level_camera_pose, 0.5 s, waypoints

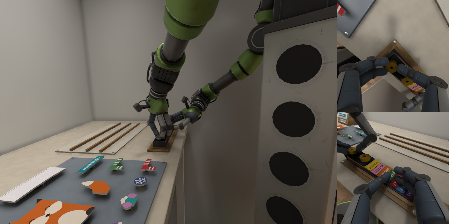R -3 185 697, -85 42 -31, -41 -17 90, 7, tips 0 -13 146, 12 11 147, -12 12 147. L -36 186 560, 3 100 -5, -53 5 85, 16, tips 0 17 129, 12 -16 131, -12 -17 131. Base. Camera 218, -1 17 99, 100 3 0
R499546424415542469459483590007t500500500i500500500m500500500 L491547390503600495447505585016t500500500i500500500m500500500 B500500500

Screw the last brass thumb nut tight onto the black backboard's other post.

R499547424415542468459484590005i500499499m500496500 L491546390503600496447505585021t500503500i500497500m500497500
